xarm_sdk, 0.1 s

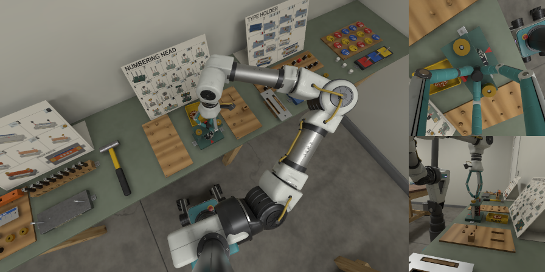R 443 -160 143, 0 0 -100, -62 79 0, 15, tips 0 -13 198, 11 7 199, -13 8 199. Camera 142 -27 868, 34 -12 -93, -35 -94 0
arm.set_servo_cartesian([443.3, -160.3, 142.6, -179.9, -0.2, -141.9])
arm.set_gripper_position(74)
arm.move_thumb(0.0, -13.5, 198.1)
arm.move_index(11.4, 6.9, 198.5)
arm.move_middle(-13.5, 7.5, 198.8)

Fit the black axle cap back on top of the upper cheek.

arm.set_servo_cartesian([443.1, -162.2, 139.4, -179.9, -0.1, -141.8])
arm.set_gripper_position(1)
arm.move_thumb(0.0, -1.3, 194.1)
arm.move_index(-7.0, -2.1, 191.1)
arm.move_middle(5.8, -4.2, 190.7)
